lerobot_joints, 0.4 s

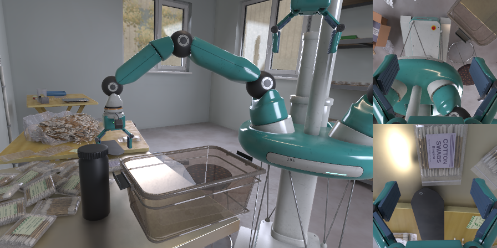R joints 56 43 70 -14 51 -100, 356 -657 55, 0 1 -100, 79 -62 -1, 96. L joints -45 39 63 -14 92 46, 432 -83 399, 0 0 -100, 0 -100 0, 96. Torso joints 469. Camera 1007 -103 356, -90 -38 -23, -39 92 4
{"right_j1.pos": 56.1, "right_j2.pos": 43.1, "right_j3.pos": 70.5, "right_j4.pos": -14.2, "right_j5.pos": 50.8, "right_j6.pos": -100.4, "right_grip.pos": 100, "left_j1.pos": -45.2, "left_j2.pos": 39.4, "left_j3.pos": 63.2, "left_j4.pos": -14.0, "left_j5.pos": 91.7, "left_j6.pos": 46.5, "left_grip.pos": 100, "t1.pos": 469.5}

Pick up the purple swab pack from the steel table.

{"right_j1.pos": 55.7, "right_j2.pos": 44.7, "right_j3.pos": 66.4, "right_j4.pos": -13.9, "right_j5.pos": 53.0, "right_j6.pos": -100.8, "right_grip.pos": 100, "left_j1.pos": -45.2, "left_j2.pos": 39.5, "left_j3.pos": 63.2, "left_j4.pos": -14.0, "left_j5.pos": 91.8, "left_j6.pos": 46.5, "left_grip.pos": 100, "t1.pos": 469.5}
